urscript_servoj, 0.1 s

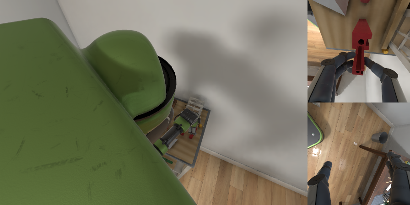R joints 21 -21 111 0 -105 0, 339 -317 110, 40 -15 -90, 85 -31 43, 126, tips 0 -75 146, 12 74 147, -12 74 147. L joints 22 -12 106 0 -53 -154, 451 328 139, 16 -24 -96, 75 66 -4, 15, tips 0 16 145, 12 -16 147, -12 -16 146. Torso joints 842. Base. Head 68 55. Camera 59 67 998, 22 54 -81, 93 -38 0
servoj([0.3580, -0.3626, 1.9341, -0.0004, -1.8286, -0.0070]) # right
rq_move(0) # right
set_thumb([0.000, -0.075, 0.146]) # right
set_index([0.012, 0.074, 0.147]) # right
set_middle([-0.012, 0.074, 0.147]) # right
servoj([0.3812, -0.2103, 1.8517, -0.0042, -0.9317, -2.6866]) # left
rq_move(224) # left
set_thumb([0.000, 0.016, 0.145]) # left
set_index([0.012, -0.016, 0.147]) # left
set_middle([-0.012, -0.016, 0.146]) # left
set_torso([0.842])
set_base([0.000, 0.000, 0.0000])
set_head([1.1813, 0.9522])

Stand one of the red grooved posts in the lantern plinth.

servoj([0.3757, -0.2085, 1.9445, -0.0216, -1.0274, -2.6607]) # left
rq_move(253) # left
set_thumb([0.000, 0.005, 0.141]) # left
set_index([0.012, -0.006, 0.144]) # left
set_middle([-0.012, -0.006, 0.143]) # left
set_base([0.000, 0.000, -0.0001])
